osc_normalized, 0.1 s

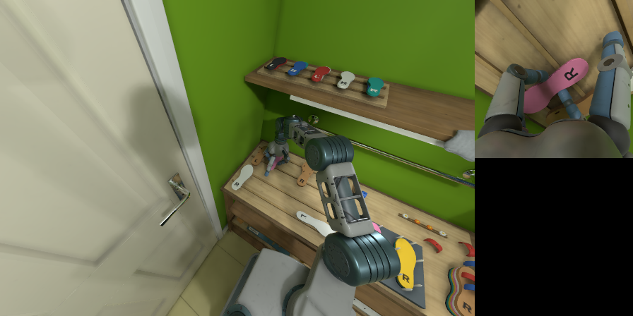R 594 340 787, 0 0 -100, -4 100 0, 33, tips 0 -27 155, 110 0 149, 0 25 155, -112 0 148. Base. Camera 4 206 1496, 53 35 -77, 55 -83 0

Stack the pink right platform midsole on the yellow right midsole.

[-0.015, -0.034, 0.070, 0.000, 0.000, 0.000, 0.78, 0.000, 0.000, 0.000, -0.015, 0.000, 0.005, 0.000, -0.006, 0.000, 0.015, 0.000, 0.011, 0.000, 0.000, 0.000]
